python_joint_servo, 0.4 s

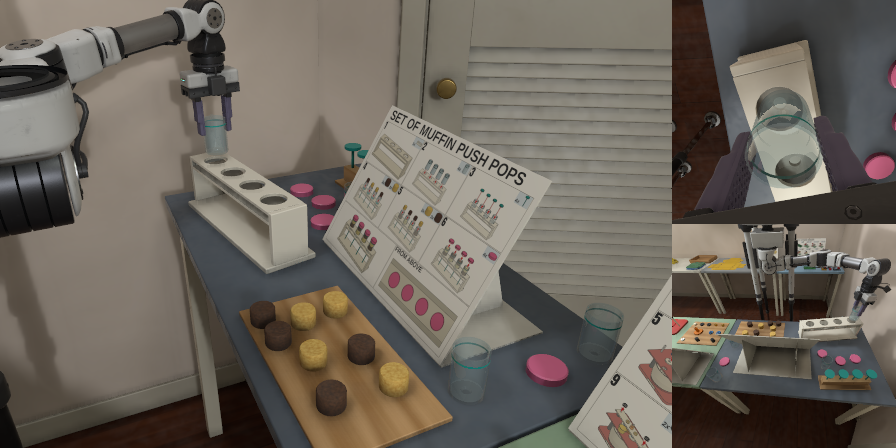R joints -89 96 85 67 86 97 105, 601 520 192, 0 0 -100, 99 11 0, 49. Torso joints 606. Base. Camera 268 -636 550, 43 78 -45, 88 -48 0
arm.servo_j([-1.554, 1.676, 1.477, 1.172, 1.509, 1.696, 1.832])
arm.gripper.move(0.049)
torso.move(0.606)
base.move(0.000, 0.000, 0.000)

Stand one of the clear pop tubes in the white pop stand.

arm.servo_j([-1.576, 1.651, 1.490, 1.213, 1.522, 1.672, 1.815])
arm.gripper.move(0.039)
